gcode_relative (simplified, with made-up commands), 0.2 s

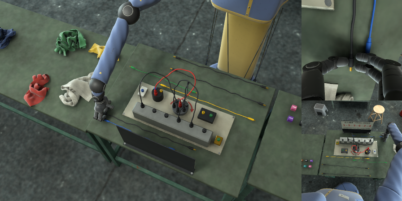R 975 -519 864, 6 -7 -100, 100 8 6, 17, tips 0 -20 159, 15 19 160, -15 19 160. Base. Camera 1469 321 2623, -36 -31 -88, -51 86 -9

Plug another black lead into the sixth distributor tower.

G91 G1 X-0.9 Y-0.5 Z-1.5 A0.0 B0.0 C0.0 S17.4
M100 (index) 0.0 -1.1 -0.1
